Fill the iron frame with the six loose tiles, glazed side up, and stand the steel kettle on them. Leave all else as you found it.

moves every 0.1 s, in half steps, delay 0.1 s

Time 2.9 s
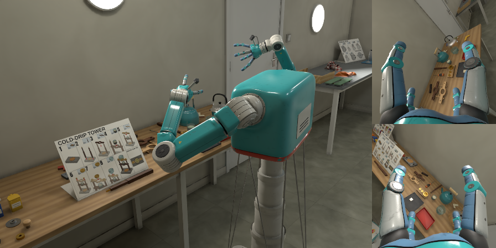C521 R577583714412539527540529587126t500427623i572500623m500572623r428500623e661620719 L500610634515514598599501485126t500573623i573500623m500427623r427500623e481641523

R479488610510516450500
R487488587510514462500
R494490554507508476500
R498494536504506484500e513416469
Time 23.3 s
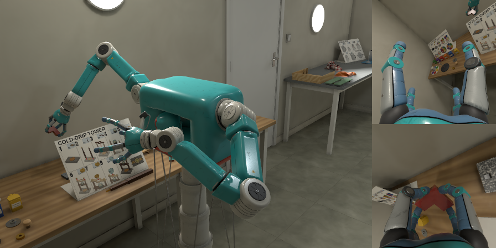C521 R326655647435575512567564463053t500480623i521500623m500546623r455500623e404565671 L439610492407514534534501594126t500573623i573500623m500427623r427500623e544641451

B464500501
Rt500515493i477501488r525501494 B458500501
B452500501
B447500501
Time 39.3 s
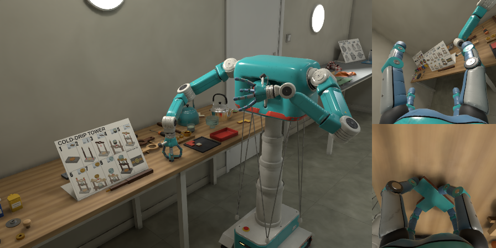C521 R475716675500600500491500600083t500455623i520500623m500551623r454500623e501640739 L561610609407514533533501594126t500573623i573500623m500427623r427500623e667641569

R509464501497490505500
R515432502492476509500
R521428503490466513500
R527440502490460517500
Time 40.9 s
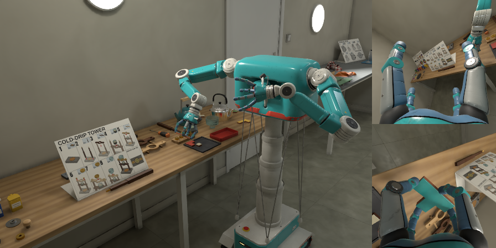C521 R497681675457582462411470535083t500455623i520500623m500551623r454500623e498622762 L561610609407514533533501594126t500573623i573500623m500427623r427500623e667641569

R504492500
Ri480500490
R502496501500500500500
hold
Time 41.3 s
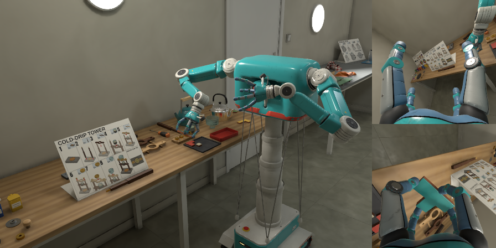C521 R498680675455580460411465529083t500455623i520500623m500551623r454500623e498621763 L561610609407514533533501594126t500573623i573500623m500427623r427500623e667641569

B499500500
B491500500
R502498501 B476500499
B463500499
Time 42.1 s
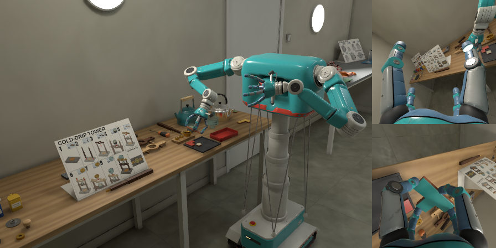C521 R513680690455580461411464530083t500455623i520500623m500551623r454500623e513621778 L576609624407514533534501594126t500573623i573500623m500427623r427500623e682641584

B474500497
hold
hold
hold
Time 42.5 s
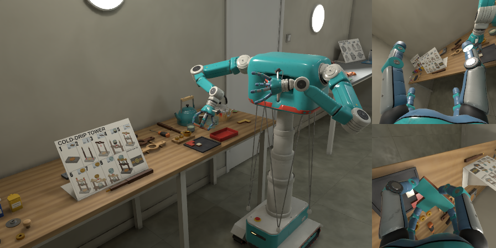C521 R522679699454580460412464530083t500455623i520500623m500551623r454500623e522621786 L585609633407514533534501594126t500573623i573500623m500427623r427500623e689641592

hold
hold
hold
hold
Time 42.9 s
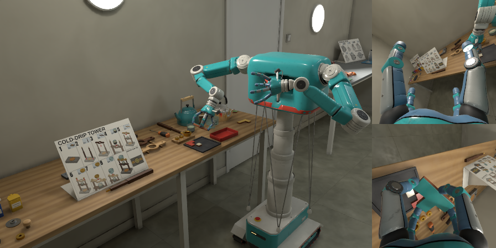C521 R522680699454580461412464530083t500455623i520500623m500551623r454500623e522621787 L584609633407514534534501594126t500573623i573500623m500427623r427500623e689641592

hold
hold
R514508508517482498500
R526520515533466494500
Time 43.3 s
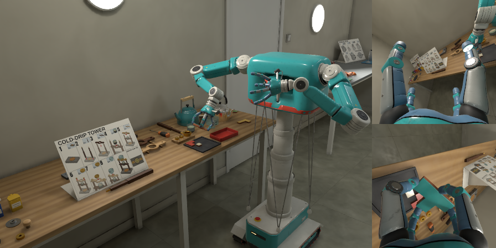C521 R521680699455580461412465530083t500455623i520500623m500551623r454500623e522621786 L584609633407514534534501594126t500573623i573500623m500427623r427500623e689641592

R529524519540460491500
R529524519538458490500
R529524519535456488500
R529524519533454487500i482500492m501475497
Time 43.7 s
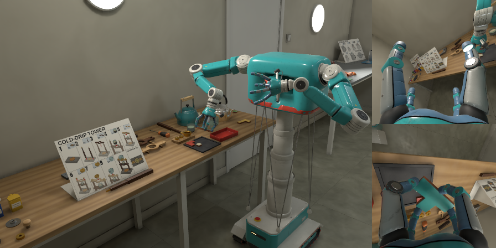C521 R527686703469591473406466493083t500455623i520500623m500551623r454500623e520618783 L584610633407514534534501594126t500573623i573500623m500427623r427500623e689641592

R530524517531452486500
R530526517530454485500
R529532519526456483500m501475496
R523538516522460482500m501475496
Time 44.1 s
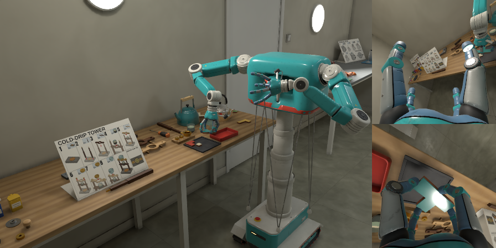C521 R534692707486598488413482454083t500455623i520500623m500551623r454500623e519617778 L584610633407514534534501594126t500573623i573500623m500427623r427500623e689641592

R518544513515468486500m501475496
R516544509510478490500m501475497
R510534506506488494500m501475497
R505522503502494497500m502475497
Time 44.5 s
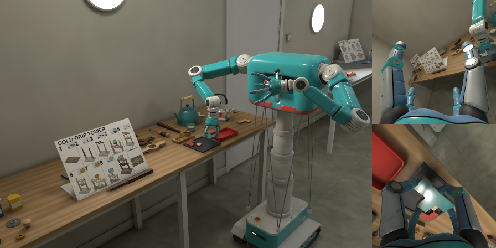C521 R539702710498600498426498433083t500455623i520500623m500551623r454500623e519621774 L584610633407514534534501594126t500573623i573500623m500427623r427500623e689641592

R502510501m502475497
Rm502475497
Rm502475497
Rm502475497
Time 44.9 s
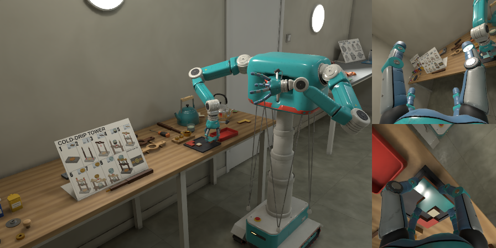C521 R539706710500600499428499431083t500455623i520500623m500551623r454500623e519623773 L584610633407514534534501594126t500573623i573500623m500427623r427500623e689641592

R501498503m502475497
R500510504502498501500m502475497
R501522505m502475497
R501520505m502475497
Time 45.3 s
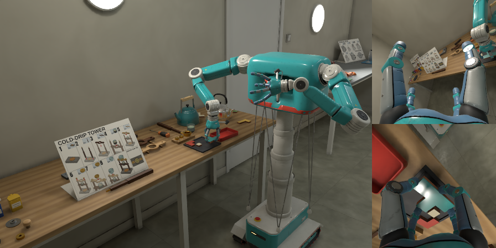C521 R539707710500600500428500431083t500455623i520500623m500551623r454500623e519623773 L584610633407514534534501594126t500573623i573500623m500427623r427500623e689641592

R501512503m502475497
Rm502475497
R502498501m502475497
Rm502475497
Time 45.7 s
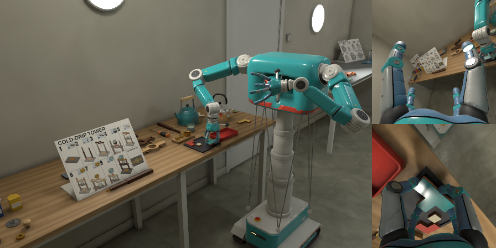C521 R539710711500600500428500430083t500455623i520500623m500551623r454500623e520625773 L584610633407514534534501594126t500573623i573500623m500427623r427500623e689641592

Rm502475497
Rm502475497
R498498499m502475497
R498498499500502500500m502475497
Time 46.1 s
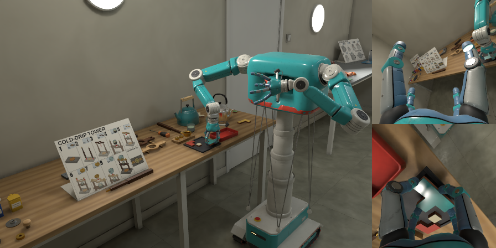C521 R539710711500600500428500430083t500455623i520500623m500551623r454500623e520625773 L584610633407514534534501594126t500573623i573500623m500427623r427500623e689641592

R498498499m503475497
Rm503475497
Rm503475497
Rm503475497r525499494
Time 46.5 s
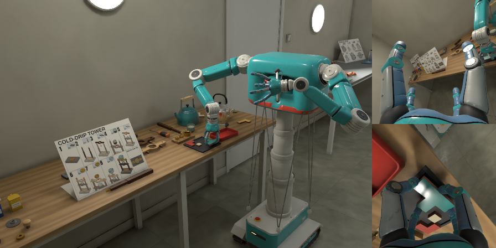C521 R538711711500600500428500431083t500455623i520500623m500551623r454500623e520625773 L584610633407514534534501594126t500573623i573500623m500427623r427500623e689641592

Rm503475497r525499494
Rm503475497r525499494
Rm503475497r525499495
Rm503475497r525499495
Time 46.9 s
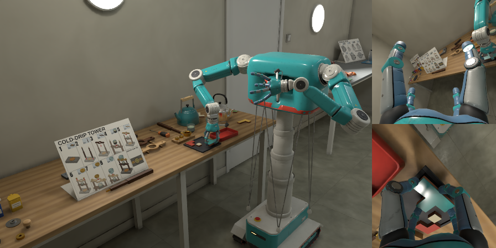C521 R538711711500600500428500431083t500455623i520500623m500551623r454500623e520625773 L584610633407514534534501594126t500573623i573500623m500427623r427500623e689641592

R500500500m503475497r525499495
R500502500m503475497r525499495
R501504503i482499492m503475497r525499495
R501504503i482499492m503475497r525499495
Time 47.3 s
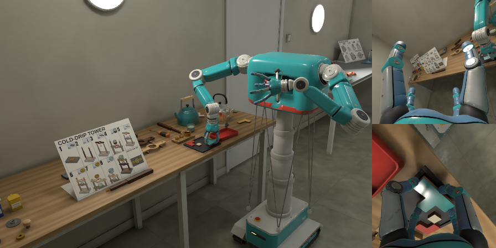C521 R538711710500600500428500431083t500455623i520500623m500551623r454500623e520626773 L584610633407514534534501594126t500573623i573500623m500427623r427500623e689641592

R502504501i482499492m503475497r525499495
R502504501i482499492m503475497r525499495
R502504501i482499492m503475497r525499495
R502504501i482499492m503475497r525499495
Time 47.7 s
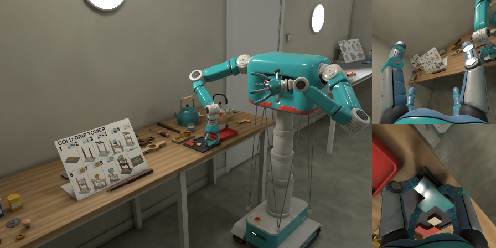C521 R538713711500600500428500431083t500455623i520500623m500551623r454500623e520627772 L584610633407514534534501594126t500573623i573500623m500427623r427500623e689641592

R501504503i482499492m504475497r525499495
R502496501i483499492m504475496r525499494
Ri483499493m504475497r525499495
R500498500i482499492m504475497r525499495
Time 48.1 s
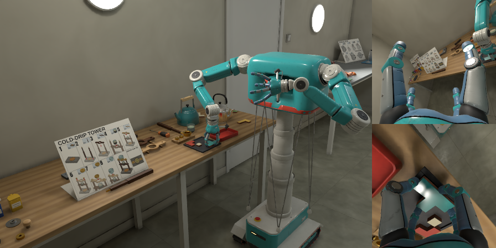C521 R539713711500600500428500431083t500455623i520500623m500551623r454500623e520627772 L584610633407514534534501594126t500573623i573500623m500427623r427500623e689641592

Ri482499492m504475497r525499495
Ri482499492m504475497r525499495
Ri482499492m504475497r525499495
R501498503t500515498i484499493m503479498r522499496
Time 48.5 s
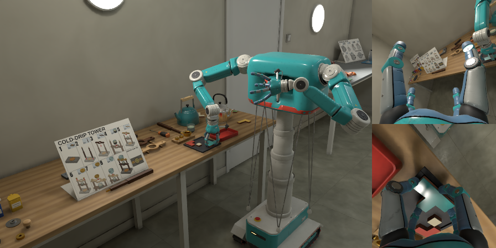C521 R539713710500600500428500431083t500455623i520500623m500551623r454500623e520627772 L584610633407514534534501594126t500573623i573500623m500427623r427500623e689641592

Rt500506500i493500498m501491500r509500499
R499498502501502498500t500499500i501500500m500501500r499500500
R499496502t500498500i502500500m500502500r498500500
Rt500497500i503500500m500503500r498500500
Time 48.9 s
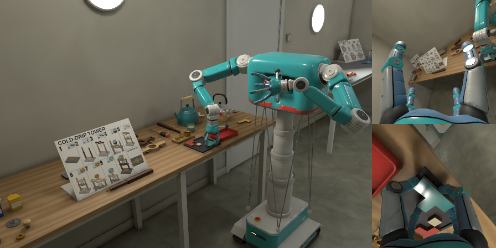C521 R538713711500600500427500431085t500454623i521500623m500552623r453500623e520627772 L584610633407514534534501594126t500573623i573500623m500427623r427500623e689641592

R500492500t500496500i504500500m500503500r497500500
R500488500t500491500i517500499m500509500r491500500
R502468501t500491500i526500499m500509500r490500500
R500440500t500495500i530500500m500505500r495500500
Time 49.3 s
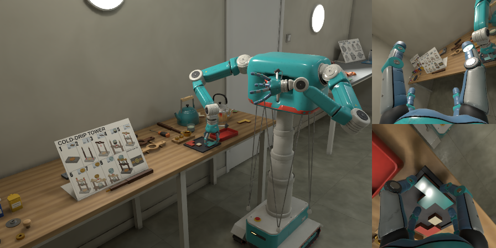C521 R538712711501600500427501432095t500448623i527500623m500556623r449500623e520626773 L584610633407514534534501594126t500573623i573500623m500427623r427500623e689641592

R500432500t500499500i521500500m500499500
R502440501m500496500
R500454500m500495500
R500470500
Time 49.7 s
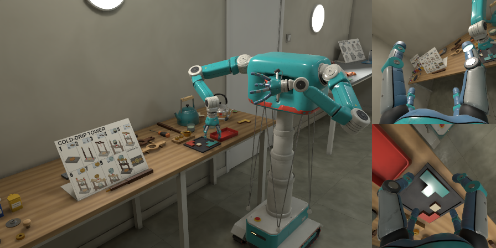C521 R538699711500600500427501432103t500443623i555500624m500560623r444500623e519619775 L584610633407514534534501594126t500573623i573500623m500427623r427500623e689641592

R500484500m500498500
hold
R502498501
hold
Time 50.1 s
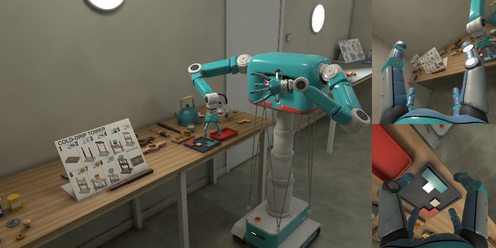C521 R538695711500600500427501431100t500444623i556500623m500556623r444500623e518617775 L584610633407514534534501594126t500573623i573500623m500427623r427500623e689641592

hold
hold
R473482503489514515500t500499500i501500500m500501500r499500500
R446468506478526531500
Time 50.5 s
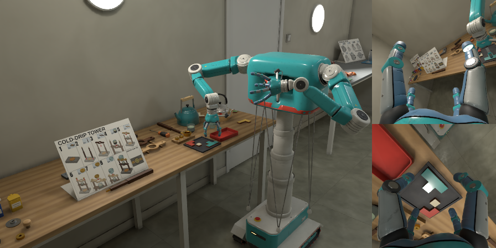C521 R538696711500600501427501432100t500444623i556500623m500556623r444500623e518617775 L584610633407514534534501594126t500573623i573500623m500427623r427500623e689641592

R438462508473530535500
R438462508472530532500i501500500
R437462505470530531500
R437464505468528532500
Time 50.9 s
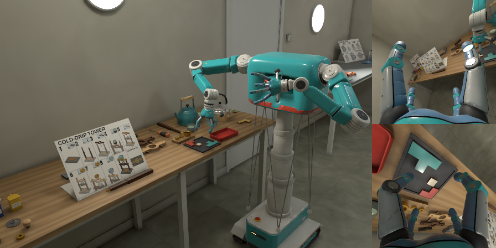C521 R525688712476596485418471451101t500443623i556500623m500557623r443500623e520612785 L584609633407514534534501594126t500573623i573500623m500427623r427500623e689641592

R443468507470524529500
R452472507473520524500
R466480503479514516500
R480488502488508509500
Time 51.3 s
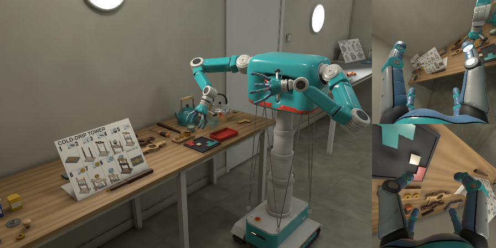C521 R511681712453583471419446477101t500443623i557500623m500557623r443500623e523610793 L584610633407514534534501594126t500573623i573500623m500427623r427500623e689641592

R492492502494504506500
hold
R502498501
hold
